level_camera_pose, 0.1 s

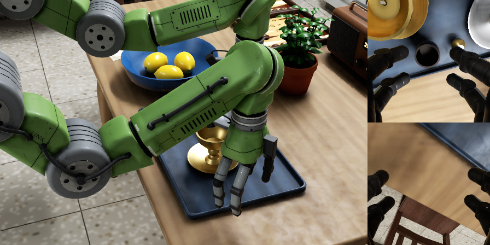R 104 644 698, 0 100 0, 58 0 81, 90, tips 18 -53 147, 18 53 147, -18 53 147, -18 -52 147. L 130 642 964, -2 100 1, 1 -1 100, 46, tips 19 31 147, 18 -31 147, -18 -31 147, -18 31 147. Camera 754, -1 58 82, 100 1 0
R526661424500600500558500581090t500500500i500500500m500500500r500500500 L532660491498600501501499600046t500500500i500500500m500500500r500500500

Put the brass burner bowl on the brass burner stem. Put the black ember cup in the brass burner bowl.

R526661425500600500558501581090m500501500 L534666491500600500482500598046
